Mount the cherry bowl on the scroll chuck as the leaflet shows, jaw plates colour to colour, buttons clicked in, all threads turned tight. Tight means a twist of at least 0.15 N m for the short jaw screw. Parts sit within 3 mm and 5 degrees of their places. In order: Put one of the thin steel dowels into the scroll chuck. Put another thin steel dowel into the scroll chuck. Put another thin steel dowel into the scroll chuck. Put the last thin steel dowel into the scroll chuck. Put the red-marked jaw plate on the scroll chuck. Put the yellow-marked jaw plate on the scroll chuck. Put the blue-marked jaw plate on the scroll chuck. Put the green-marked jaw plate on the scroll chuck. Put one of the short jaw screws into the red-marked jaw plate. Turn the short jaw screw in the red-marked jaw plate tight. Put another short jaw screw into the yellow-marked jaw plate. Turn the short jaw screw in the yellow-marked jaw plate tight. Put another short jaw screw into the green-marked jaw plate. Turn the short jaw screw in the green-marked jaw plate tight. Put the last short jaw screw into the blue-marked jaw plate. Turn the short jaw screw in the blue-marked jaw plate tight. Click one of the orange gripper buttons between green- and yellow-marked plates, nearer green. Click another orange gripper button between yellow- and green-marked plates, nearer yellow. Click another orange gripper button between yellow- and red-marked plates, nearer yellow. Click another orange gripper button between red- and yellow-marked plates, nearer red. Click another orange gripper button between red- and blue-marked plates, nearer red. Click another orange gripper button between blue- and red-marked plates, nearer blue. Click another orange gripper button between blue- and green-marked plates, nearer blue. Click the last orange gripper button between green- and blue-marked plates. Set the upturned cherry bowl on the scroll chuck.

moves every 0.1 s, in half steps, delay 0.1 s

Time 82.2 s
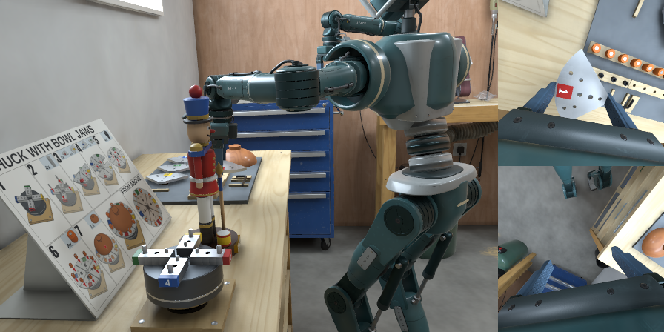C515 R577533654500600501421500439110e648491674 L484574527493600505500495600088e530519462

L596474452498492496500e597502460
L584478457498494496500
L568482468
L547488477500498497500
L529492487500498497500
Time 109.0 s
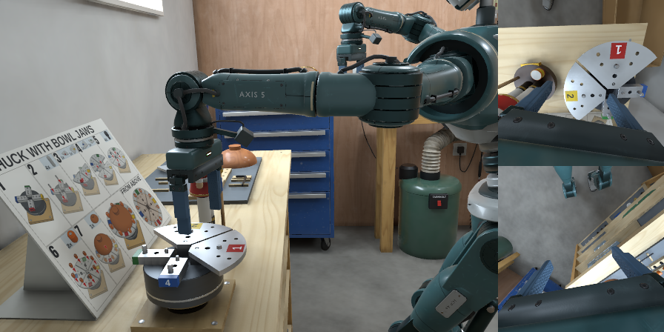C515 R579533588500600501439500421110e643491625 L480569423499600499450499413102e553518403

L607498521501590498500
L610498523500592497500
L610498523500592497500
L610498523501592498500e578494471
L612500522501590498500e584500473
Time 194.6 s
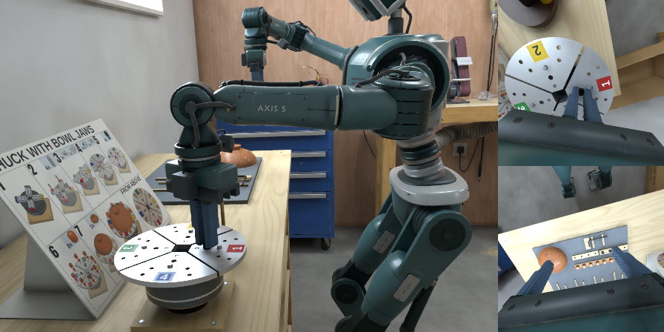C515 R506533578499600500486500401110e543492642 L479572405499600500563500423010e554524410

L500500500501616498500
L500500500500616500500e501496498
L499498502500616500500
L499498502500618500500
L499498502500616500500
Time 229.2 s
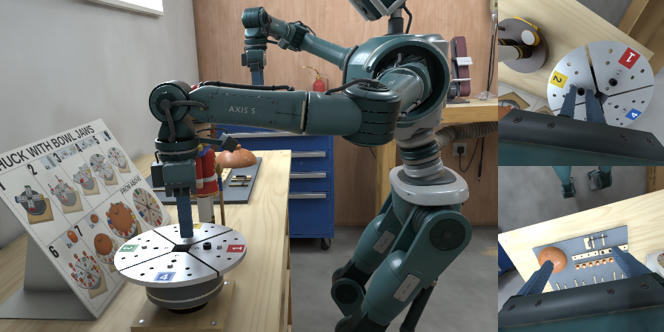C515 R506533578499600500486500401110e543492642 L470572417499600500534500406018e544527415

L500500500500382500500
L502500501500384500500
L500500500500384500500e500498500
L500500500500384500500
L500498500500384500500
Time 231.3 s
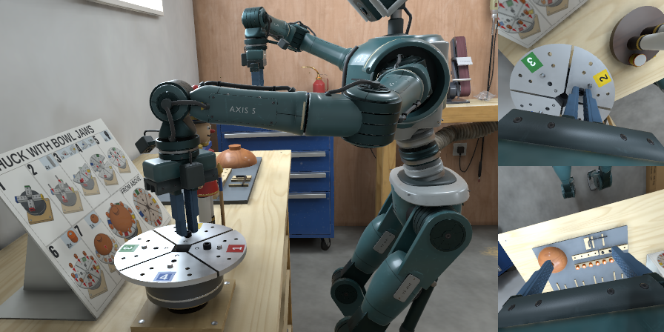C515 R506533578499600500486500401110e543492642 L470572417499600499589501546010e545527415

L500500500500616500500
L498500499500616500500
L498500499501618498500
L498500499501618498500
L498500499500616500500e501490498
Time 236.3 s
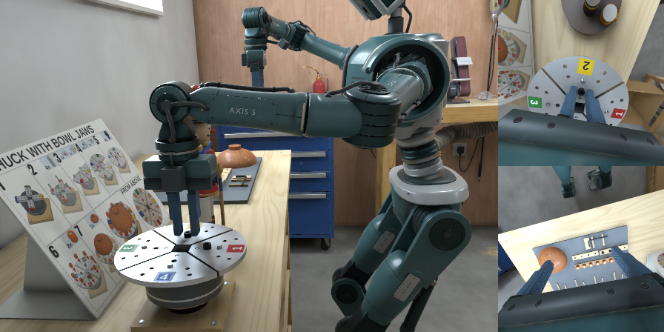C515 R506533578499600500486500401110e543491642 L470573417499600499600501503018e545528415

L500498500500386500500e500498500
L500500500500402500500
L500500500500424500500
L500500500500458500500
L500500500500484500500
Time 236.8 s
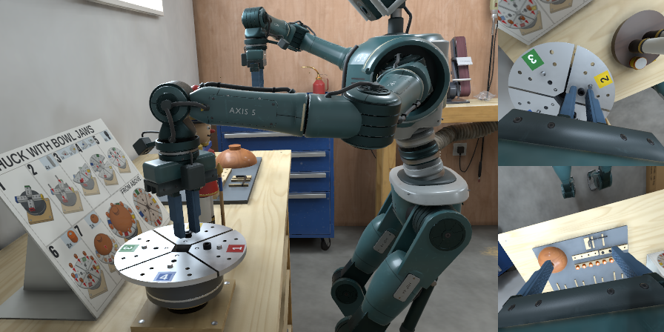C515 R506533578499600500486500401110e543492642 L470572417500600500571501570018e544528415

hold
L500500500
L500500500500502500482
hold
hold
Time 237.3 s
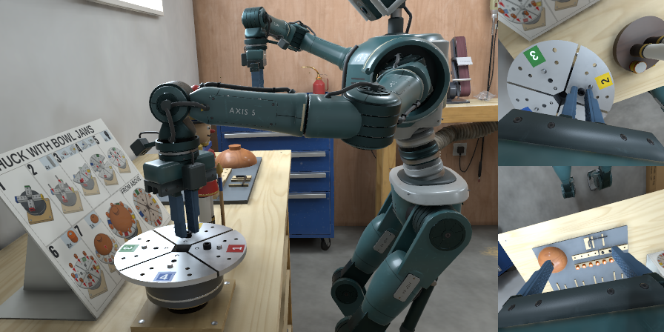C515 R506533578499600500486500401110e543492642 L470572417500600500571500571011e544528415

hold
L500500500500506500500
L500500500500546500500
L500500500500588500500
L500500500500612500500
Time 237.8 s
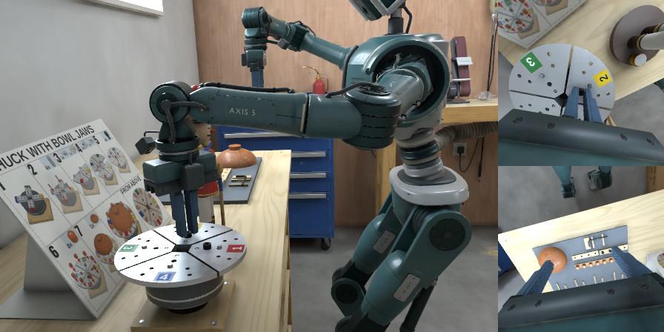C515 R506533578499600500486500401110e543492642 L470572417500600500589501546010e544528415

L500500500500616500500e501494498
L500500500500616500500
L500500500500616500500
L500500500500616500500
L500500500501616498500
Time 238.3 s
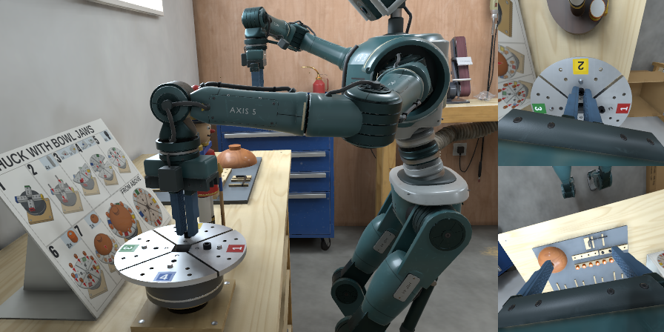C515 R506533578499600500486500401110e543492642 L470573417499600499585500447010e545528415

L500500500501616498500
L500500500500616500500e501494498
L500500500500616500500
L500498500500616500500
L500498500500618500500
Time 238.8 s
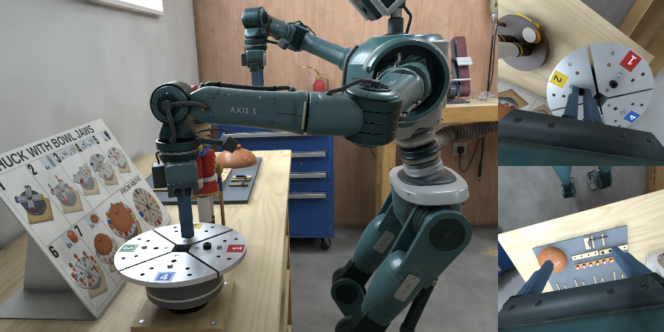C515 R506533578500600500486500401110e543492642 L470573417499600500497500400010e545527415

L500498500500618500500
L500498500500616500500
L500498500500614500500
L500498500500594500500e498490499
L500498500498570499500
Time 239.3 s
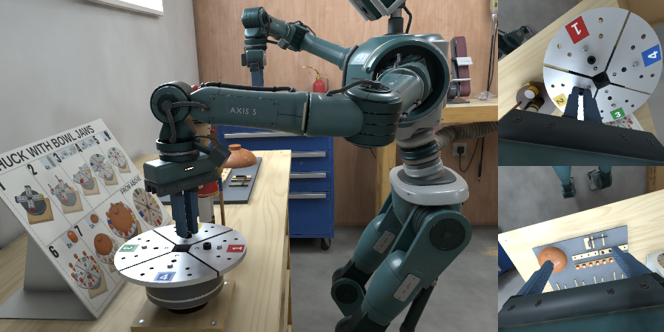C515 R506533578499600500486500401110e543492642 L470573417499600500415499447010e545527415

L500498500500538500500
L500498500500514500500
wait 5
L498496499
hold
hold
L498496499500536500500
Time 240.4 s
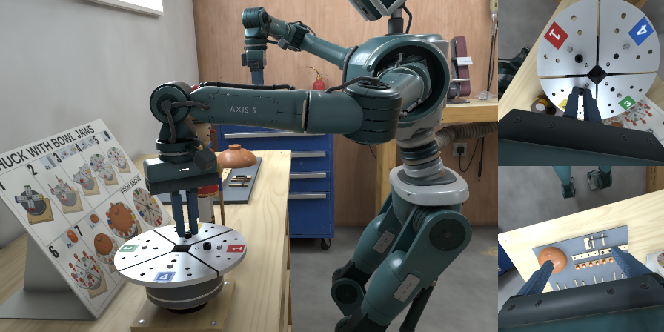C515 R506533578499600500486500401110e543492642 L470573417499600500407499462010e545526415

L500496500500570500500
L498496499500574500500
L498496499500560500500
L498496499499548502500
L500496500499540502500
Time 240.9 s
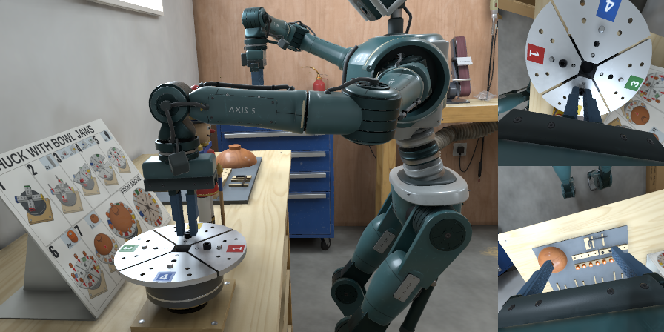C515 R506533578499600500486500401110e543492642 L470573417500600500401500514011e545526415

L500496500500536500500
L500496500500534500500
L499496502500534500500
L499496502500532500500
L500498500500520500500
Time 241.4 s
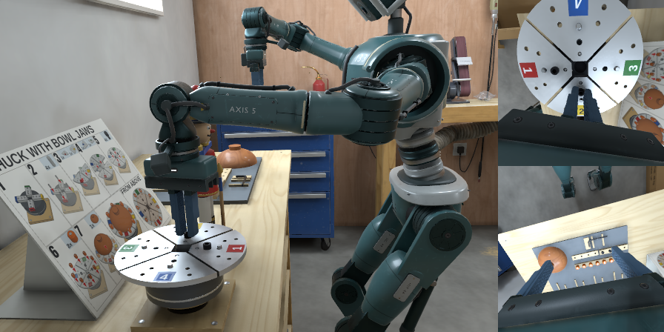C515 R506533578499600500486500401110e543492642 L470573417500600499410500544012e545526415

hold
hold
hold
L499498502500502500510
L499498502500502500508
L500498500
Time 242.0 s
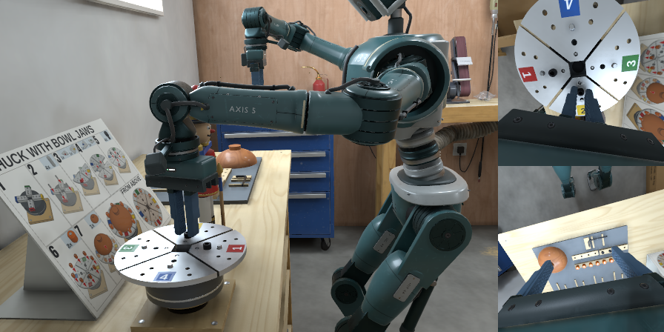C515 R506533578499600500486500401110e543492642 L470572417499600499411499545020e545526415

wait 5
L500502500
hold
hold
hold
L503486500
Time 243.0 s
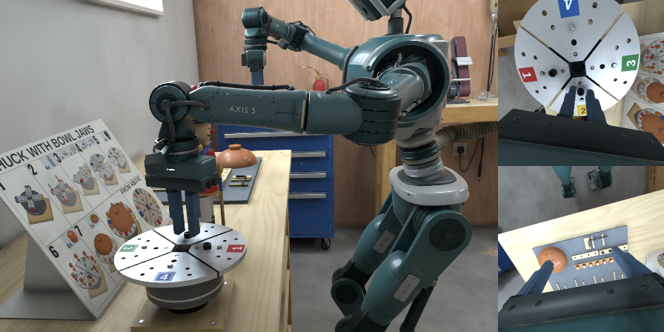C515 R506533578499600500486500401110e543492642 L470572417499600499411500545020e545526415

L507472501500496500505
L521472499500490500500
L537482499500482500500
L555492496500472500500
L569496494500464500500
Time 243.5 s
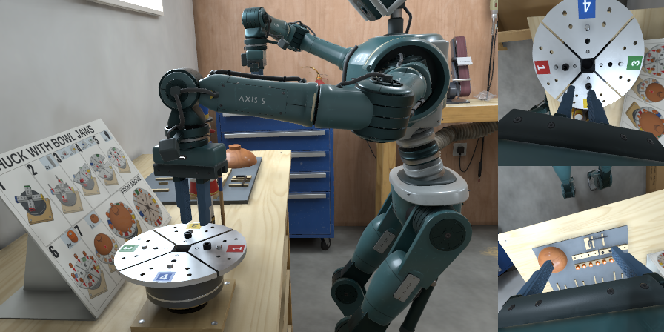C515 R506533578500600500486500401110e543492642 L479567416499600499405499530025e551525411

L576498495500460500500
L578496496502460501500
L579498498503460500500
L578498496501460498500
L578498496501460498500
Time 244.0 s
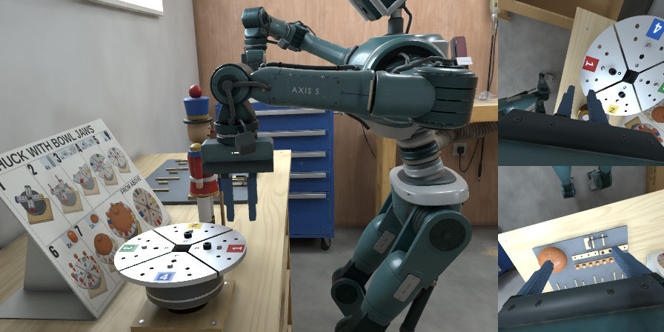C515 R506533578500600500486500401110e543492642 L497567416499600499400499498025e572519405

L578498496500460500500e578480494
L578498496500460500500
L578500496501460498500
L578500496501460498500
L578500496501460498500
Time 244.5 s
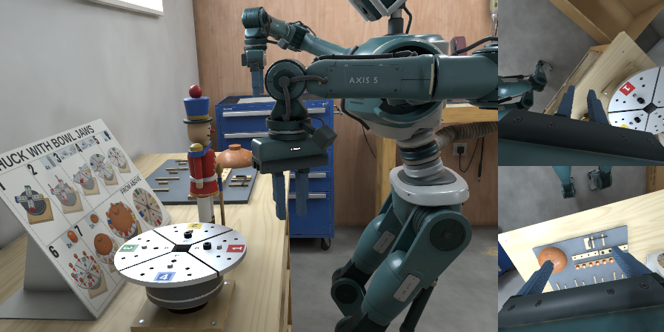C515 R506533578500600500486500401110e543492642 L517567415499600499407499463025e592513405

L578498496500460500500e580486516
L576498495500460500500
L576500495500460500500
L578500496501460498500
L571500501501460498500
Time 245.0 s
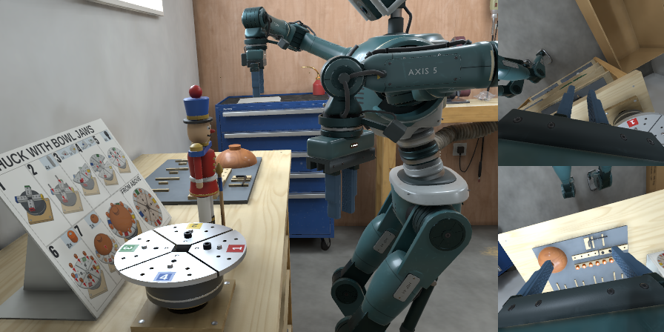C515 R506533578500600500486500401110e543492642 L537567414499600499427499432025e613509412

L563502508500462500500
L541504523500464500500
L518504541500466500500e515500510
L486508561501468498500e482504488
L463510581500470500500e450502472
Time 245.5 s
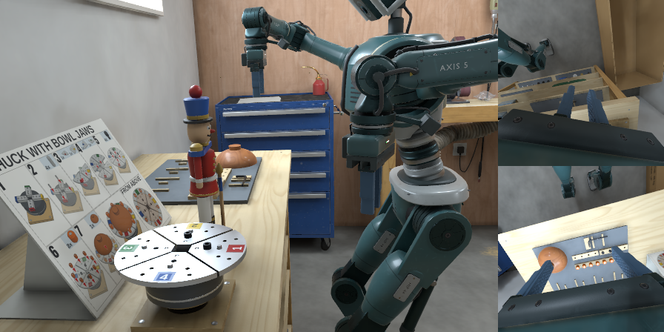C515 R506533578499600500486500401110e543492642 L546568422499600499452499412025e621508416

L448512592500470500500e421508461
L443514598500468500500
L442514600502468501500
L443514601502468501500
L445512599500468500500
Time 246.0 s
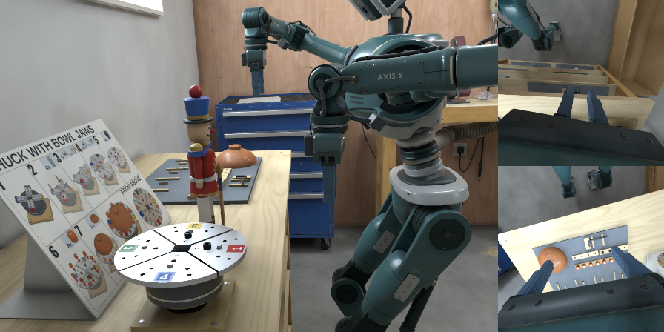C515 R506533578499600501486500401110e543492642 L531571447499600499478499403025e594512406

L443512601501466498500
L442512602502466501500
L443514601502468501500
L443514601502468501500
L442512600502468501500
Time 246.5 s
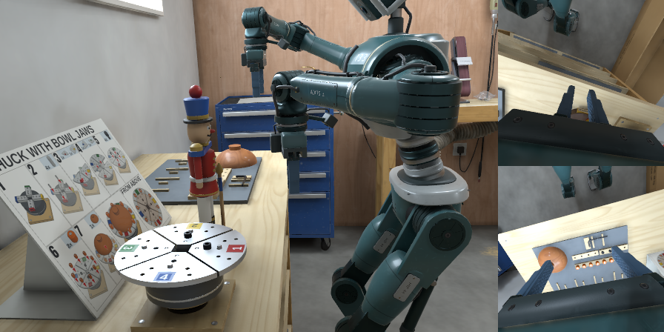C515 R506533578499600501486500401110e543491642 L517574473499600500506500400025e556526409

L442512602500468500500e374542565
L442512602500468500500
L442512602500468503500
L443512601502468501500
L445514599502468501500
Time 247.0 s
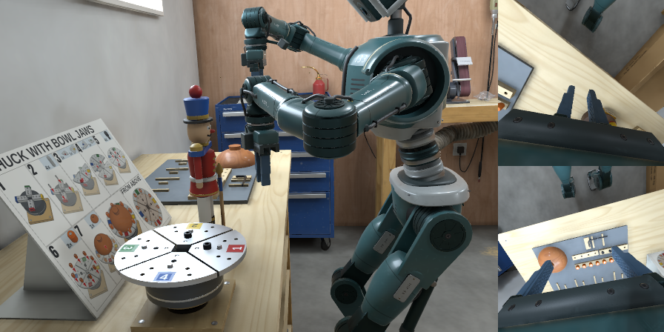C515 R506533578499600501486500401110e543492642 L500578502499600500537500407025e527535430

L443514601502468501500
L442514602502468501500
L443512601502468501500
L443512601502468501500
L443512601502468501500
